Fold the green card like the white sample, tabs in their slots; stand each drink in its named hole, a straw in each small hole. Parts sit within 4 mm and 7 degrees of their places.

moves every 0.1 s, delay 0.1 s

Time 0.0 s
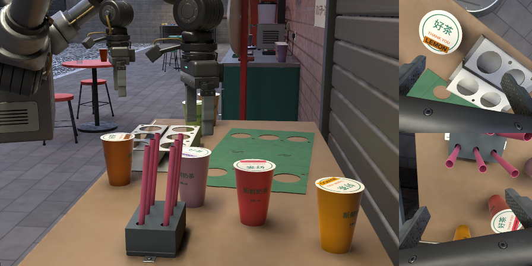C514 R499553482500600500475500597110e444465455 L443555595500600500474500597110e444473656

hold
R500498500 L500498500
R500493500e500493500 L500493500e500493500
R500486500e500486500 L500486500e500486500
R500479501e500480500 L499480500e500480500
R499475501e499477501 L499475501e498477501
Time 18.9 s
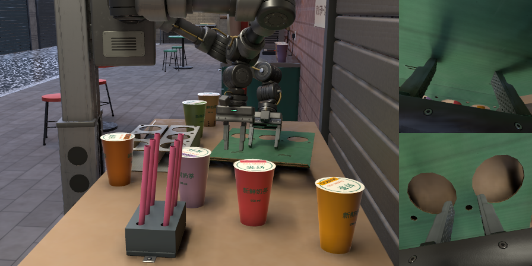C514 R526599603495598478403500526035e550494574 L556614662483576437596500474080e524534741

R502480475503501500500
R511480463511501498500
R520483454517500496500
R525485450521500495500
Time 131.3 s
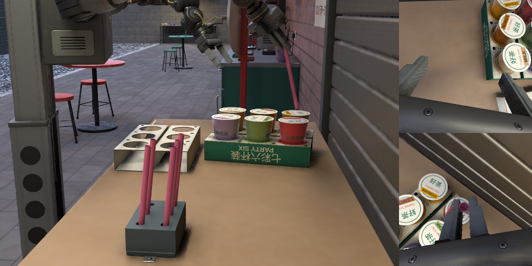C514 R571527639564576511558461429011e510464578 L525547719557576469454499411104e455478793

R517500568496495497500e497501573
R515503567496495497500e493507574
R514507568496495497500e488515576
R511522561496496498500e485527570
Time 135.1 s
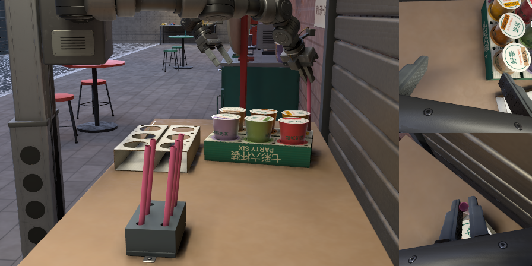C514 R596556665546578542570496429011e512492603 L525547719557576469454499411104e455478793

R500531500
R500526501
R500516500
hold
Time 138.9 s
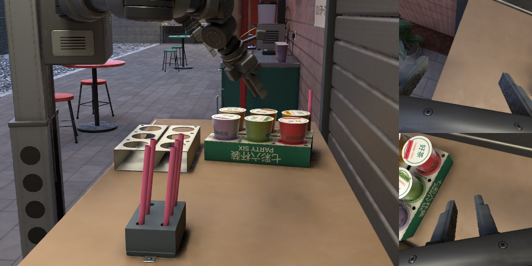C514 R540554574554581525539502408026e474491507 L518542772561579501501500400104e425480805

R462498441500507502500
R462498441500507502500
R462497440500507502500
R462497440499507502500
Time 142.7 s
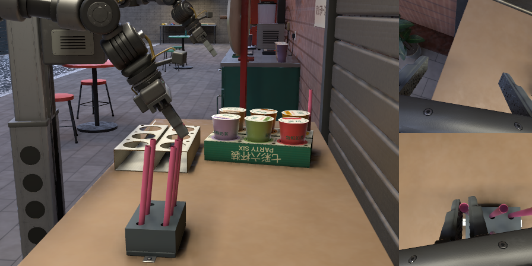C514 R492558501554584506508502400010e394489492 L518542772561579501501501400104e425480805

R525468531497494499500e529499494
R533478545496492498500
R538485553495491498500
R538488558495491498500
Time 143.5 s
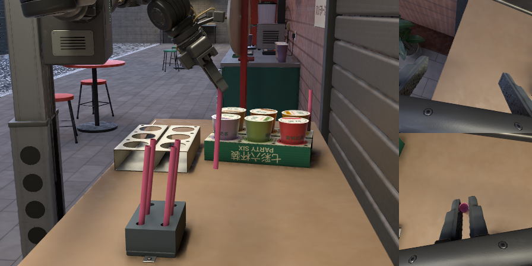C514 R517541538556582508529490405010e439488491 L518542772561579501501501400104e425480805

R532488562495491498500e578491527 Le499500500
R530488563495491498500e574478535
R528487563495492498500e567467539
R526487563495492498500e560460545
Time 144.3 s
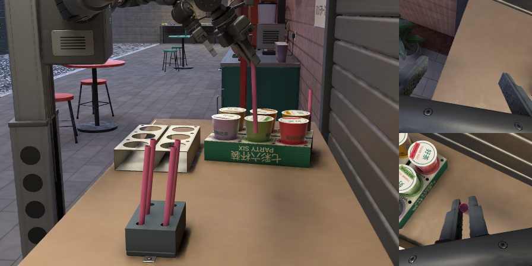C514 R541532588558581511549475416010e489462526 L518542772561579501501501400104e425480805

R519488566496492498500e533481562
R517489566496492498500e528485562
R516488568496491498500e523486564
R515488567496492498500e518489563
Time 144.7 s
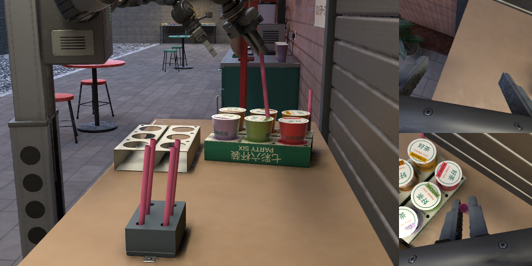C514 R548527614559580512557469424010e501454552 L518542772561579501501501400104e425480805

R514488569496492498500e514492564
R512491568496492498500e509494564
R510494568496492498500
R507498568496492497500
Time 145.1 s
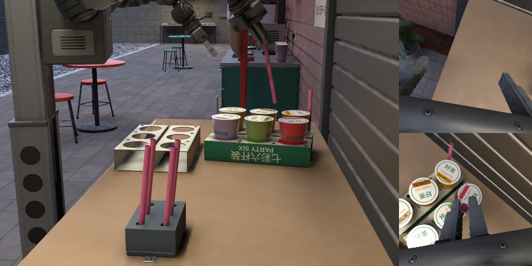C514 R554523642559579514565463433010e505452578 L518542772561579501501501400104e425480805

R505501569496491497500
R503504570496491498500
R503507570496492498500
R502513567496492498500
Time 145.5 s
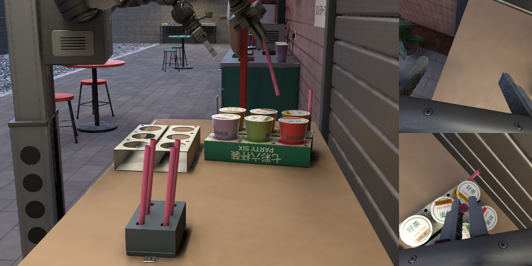C514 R556524670560579516571458443010e504455605 L518542772561579501501501400104e425480805

R501525558496493498500
R501543542497495498500
R502555524499497498500
R506554505500498499500
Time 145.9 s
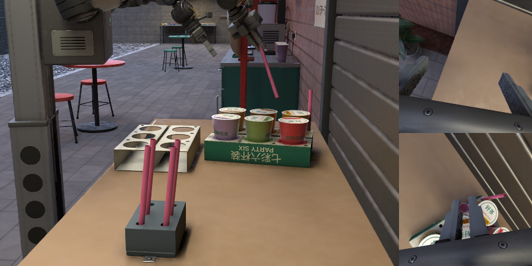C514 R557533690560579516574454452010e501463622 L518542772561579501501500400104e425480805

R508545492
R509534487
R507522488
R503510494
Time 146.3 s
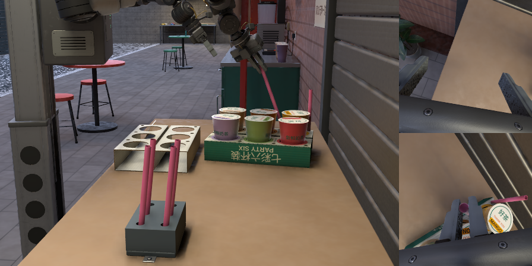C514 R559552690560578517575453453010e504475623 L518542772561579501501501400104e425480805

hold
R500500500
hold
hold
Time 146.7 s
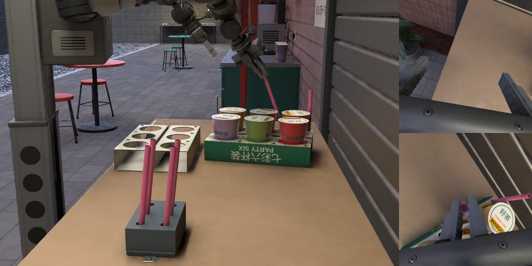C514 R560555689560578517575453453010e505477621 L518542772561579501501500400104e425480805

R501504499
R501509499
R500510500
R499508502
R498505503
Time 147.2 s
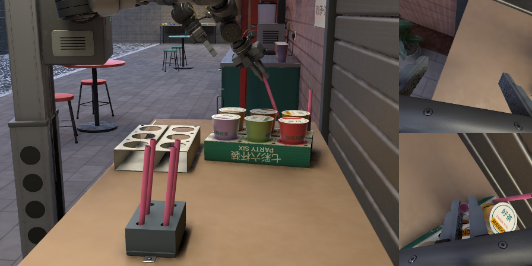C514 R561558689560578517575453453010e505479622 L518542772561579501501500400104e425480805

R497503503
R498501502501501501500
R501500499502501502500
R505498493506500504500
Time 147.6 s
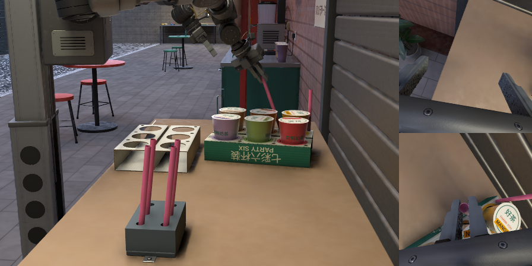C514 R560559690560578517575454452010e504480623 L518542772561579501501500400104e425480805

R509495486510499507500
R514492480513500509500
R516491476515500510500
R517494474516500511500
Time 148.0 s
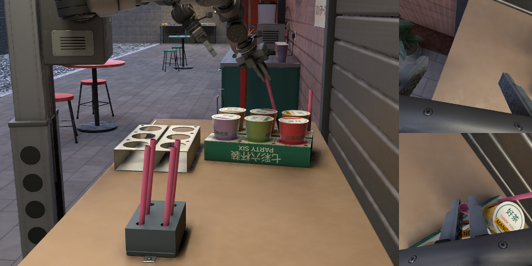C514 R563557685553580526578465448011e509479612 L518542772561579501501500400104e425480805

R518497474516500511500
R518501475516500511500
R517503476515500510500
R511514483510499507500
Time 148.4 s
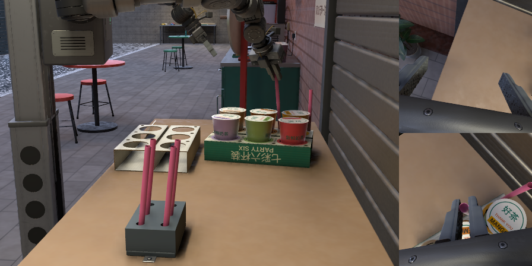C514 R570556675541580544581490442011e513483592 L518542772561579501501500400104e425480805

R506526492
R501533499
R500529501
R499518501
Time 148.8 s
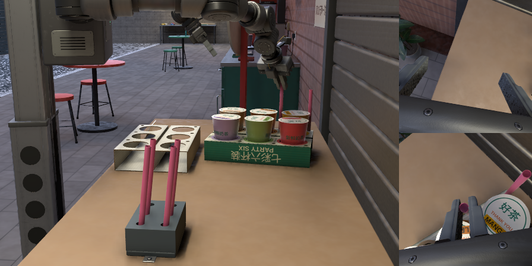C514 R573566671536578552582500443011e513493586 L518542772561579501501501400104e425480805

hold
R500500499500501500500
hold
R500500500
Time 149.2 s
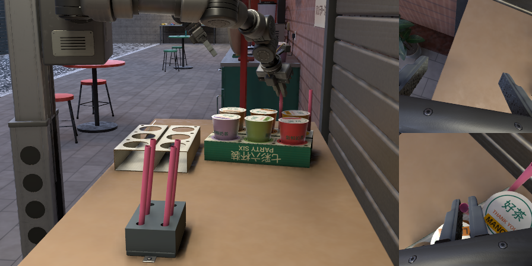C514 R573569671536578551582500442010e513495587 L518542772561579501501501400104e425480805

R500500500500500500515
hold
hold
hold
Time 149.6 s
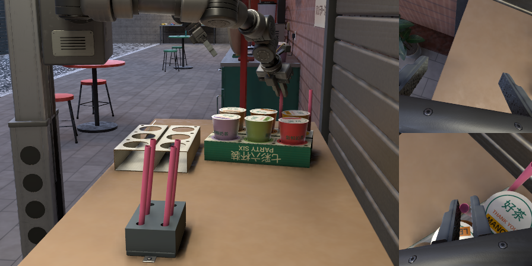C514 R573569671536578551582500442025e513495587 L518542772561579501501501400104e425480805

R500495500
R500485500
R500472496
R501462485500501500500
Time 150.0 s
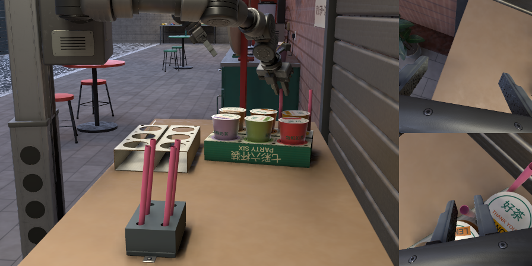C514 R573566671536578551582500442025e513493586 L518542772561579501501501400104e425480805

R502462469500503500500
R503476450500505501500
R503491436500507501500
R501499430499507501500
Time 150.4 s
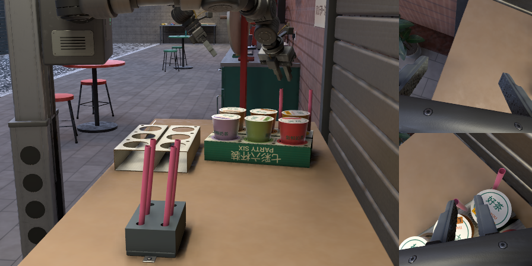C514 R574553660538578550579500439025e513484575 L518542772561579501501500400104e425480805

R499499430499507501500
R496499431500507501500e484494446
R493499431500507502500
R491499432500507502500
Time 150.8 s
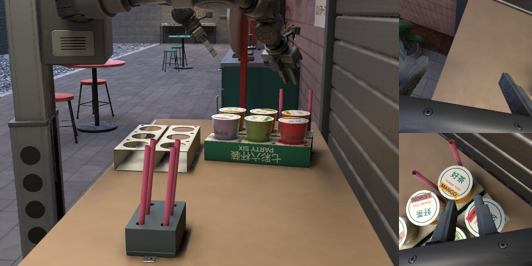C514 R573553628543579545572501430025e506482546 L518542772561579501501500400104e425480805

R489500432500507501500
R486500432500507501500
R484500433499507501500
R481499433499507501500
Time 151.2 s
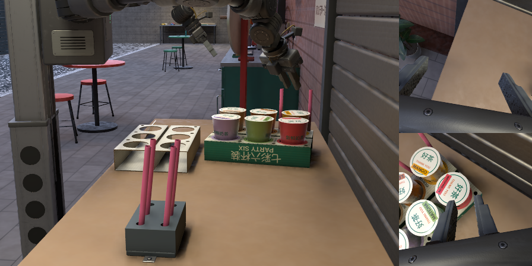C514 R568552601546579541564502424025e494482526 L518542772561579501501500400104e425480805

R478499434499508501500e461499456
R476499436500508501500e458499458
R474499437500507501500e456499462
R471500437500507502500
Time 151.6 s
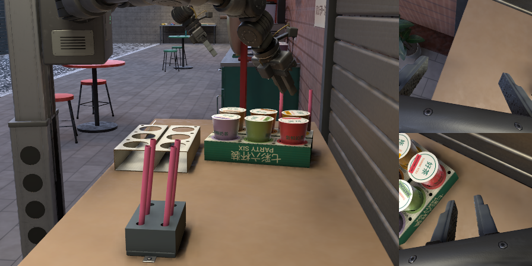C514 R559552575549580535556502417025e477482509 L518542772561579501501500400104e425480805

R468500438499508502500
R466499440499508501500
R464499442499508501500
R462499442500508501500
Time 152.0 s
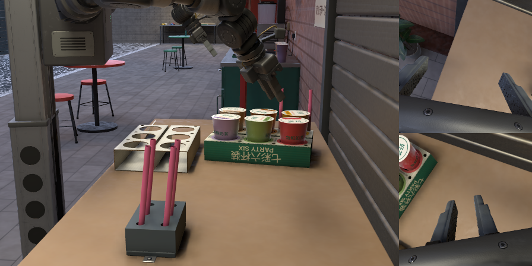C514 R546552550551581529547502412025e456485496 L518542772561579501501500400104e425480805

R459499445500508501500
R456500447500508501500
R453501449499508502500
R451503453499509502500
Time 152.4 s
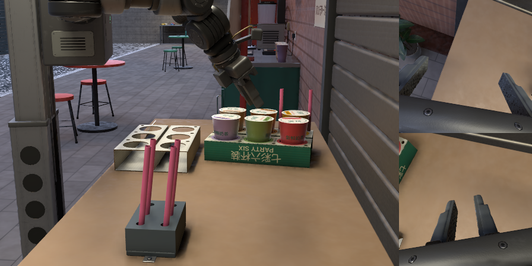C514 R531552530553581524538503407025e437490490 L518542772561579501501500400104e425480805

R448504455499509502500 L500500500
R447505458500509501500e440518501
R445505459500509501500e439520506
R444505459500509501500e440519510
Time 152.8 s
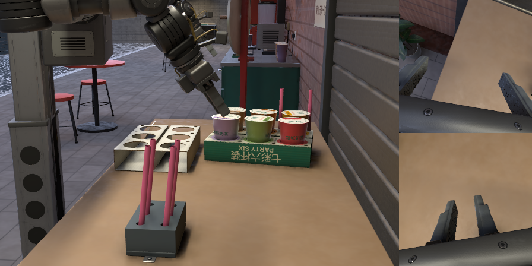C514 R508553510554583516524503403025e406499490 L518542772561579501501500400104e425480805

R446505461499509502500e447513512
R449506463499508502500e453509513
R456504468499507501500e460506513
R468503476500506501500e472502510
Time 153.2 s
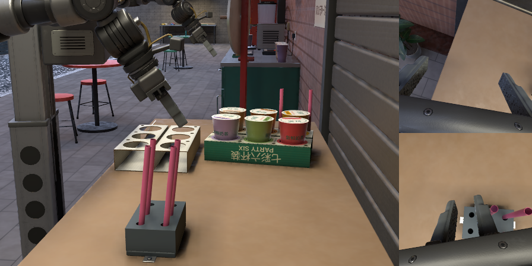C514 R488555497554583510514502401025e391503494 L518542772561579501501501400104e425480805

R479502485500504501500e483502507
R491501493
hold
R500501500
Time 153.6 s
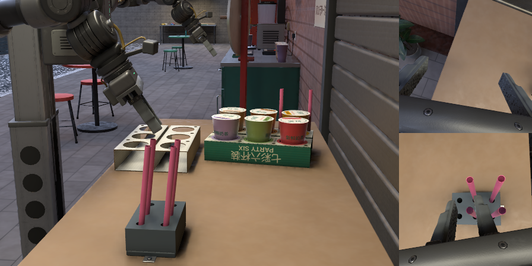C514 R479556490554584506508502400025e382504497 L518542772561579501501501400104e425480805

R500500500
R500500500500500500504
R499505500
R499513499
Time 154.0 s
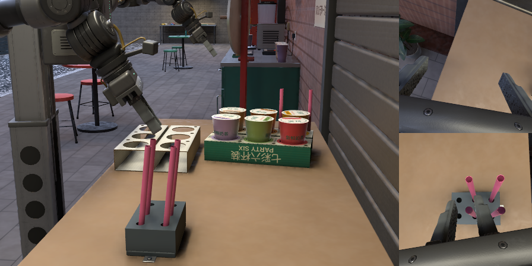C514 R479556490554584506508502400029e382504497 L518542772561579501501501400104e425480805

R499518499
R498519500
R498519501
R498516501
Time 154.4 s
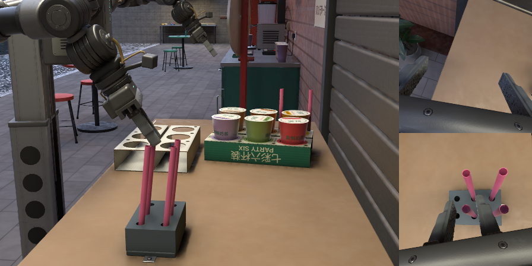C514 R478564489554584507508502400029e381506498 L518542772561579501501501400104e425480805

R498511500
hold
hold
hold
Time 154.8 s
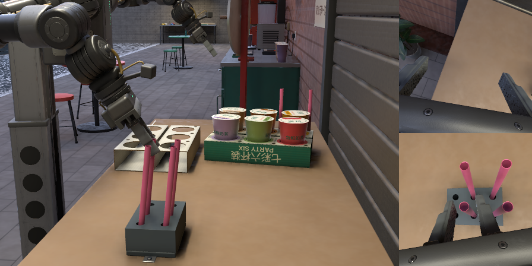C514 R477567489554584506508502400029e380507498 L518542772561579501501501400104e425480805

R500499500500500500480
hold
hold
hold
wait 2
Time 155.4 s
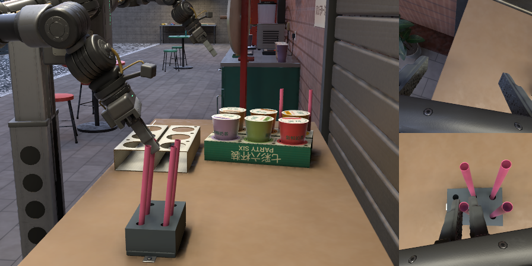C514 R477567489554584506508502400011e380507498 L518542772561579501501501400104e425480805

R500497500e501503500
R501490500
R502479500
R503467500
R507461506499499500500e508476493
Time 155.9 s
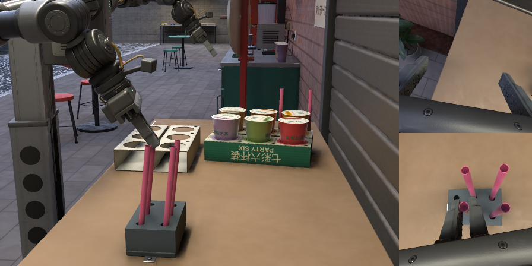C514 R478561489554584506508502400011e381504498 L518542772561579501501501400104e425480805

R516464520498496500500e514475491
R526471537497492500500e524482489
R534482550496489499500
R538489557496488499500
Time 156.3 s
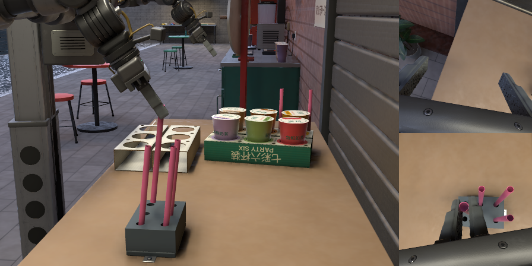C514 R483549497554584507513500401011e386498495 L518542772561579501501501400104e425480805

R537492560495488499500
R535492562495488499500
R534492564495488499500
R532492564496488499500
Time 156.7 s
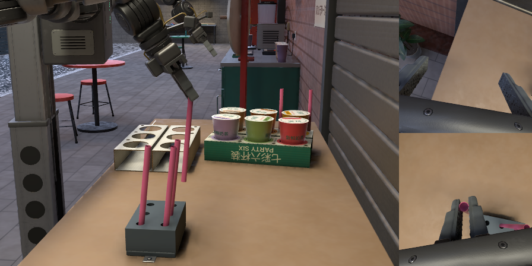C514 R498545520553584510529493405011e406493489 L518542772561579501501501400104e425480805

R531491565496488499500
R530492565496488499500
R528492565495488498500e582485520
R526492566496489498500e581481528
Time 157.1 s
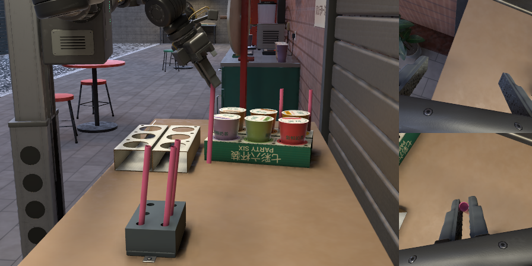C514 R513541549552584514547486413011e446486493 L518542772561579501501501400104e425480805

R524491567496489499500e578469537
R522492570496488499500e574460546
R520491569495489499500e567452554
R518491568495489499500e560459561
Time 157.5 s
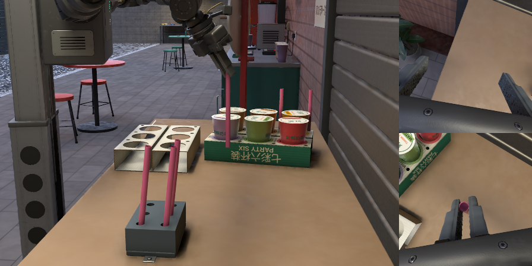C514 R522538573551584517558481421011e469476504 L518542772561579501501501400104e425480805

R516491568495489499500e554468564
R514492570496489499500e547475566
R512492570496489499500
R510492572496489499500e532478570
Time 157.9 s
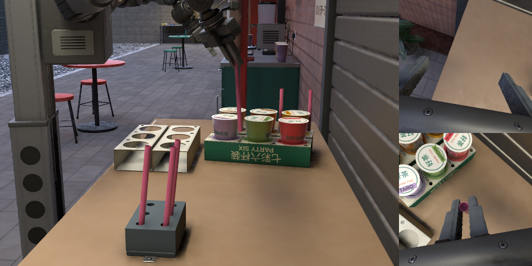C514 R529535604549585519570474433011e495460536 L518542772561579501501501400104e425480805

R509492571496489499500e523476570
R508492571496489499500e517478570
R507492571496489499500
R505494572496489499500
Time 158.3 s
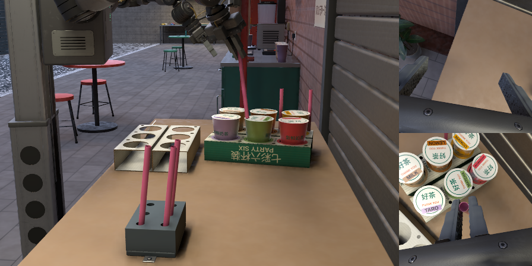C514 R533532629548586520578470444011e502453558 L518542772561579501501501400104e425480805

R503497572496489499500
R500499570496489499500
R496501572496489499500
R494503571496489498500e493503567
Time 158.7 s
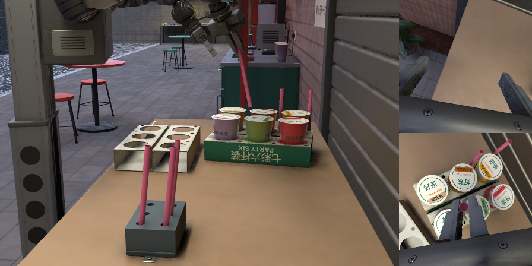C514 R534531658545587522585467459011e506452585 L518542772561579501501501400104e425480805

R493505571496489498500e490508566
R493510568496490499500e488515563
R493523561497491499500
R496536546498492499500
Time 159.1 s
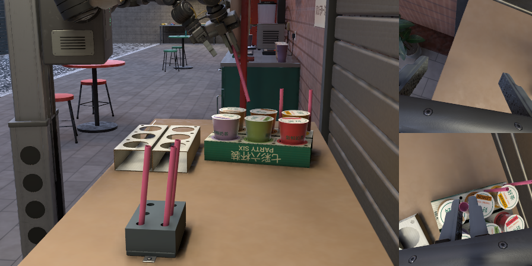C514 R532533686543587523589463474011e502455612 L518542772561579501501501400104e425480805

R502543522499495499500
R507543502
R509535490
R507524488
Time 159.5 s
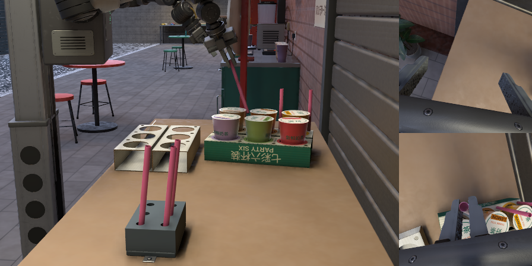C514 R532550698542588524591462482011e502469624 L518542772561579501501500400104e425480805

R504511492500499500500
hold
hold
hold
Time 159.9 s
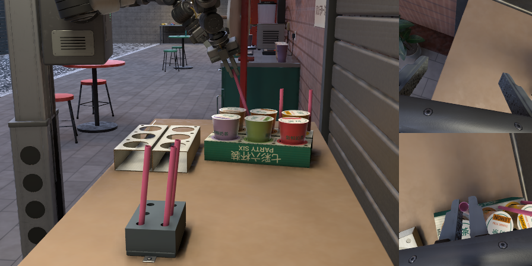C514 R534555696541588525591462482011e503471622 L518542772561579501501501400104e425480805

R501505499
R501510498
R500511500
R499507502
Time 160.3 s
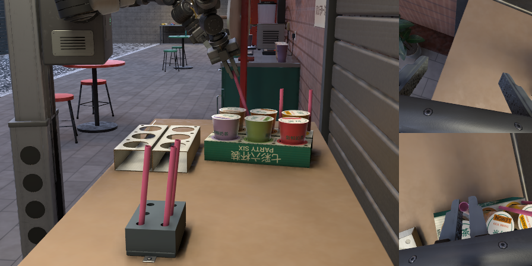C514 R534557696542588525591462482011e503472622 L518542772561579501501501400104e425480805

R497505504
R497503503
R499501501501501500500
R502499498503501501500
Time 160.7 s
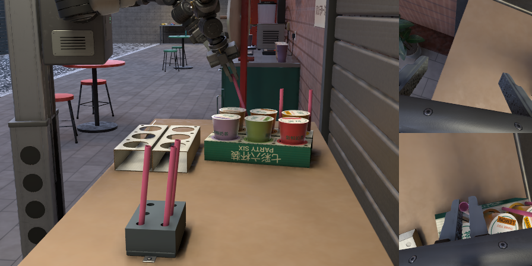C514 R533559697542588524591462482011e503474624 L518542772561579501501500400104e425480805

R506496491507500504500
R510494484511500507500
R514492479514500510500
R516492476515500511500
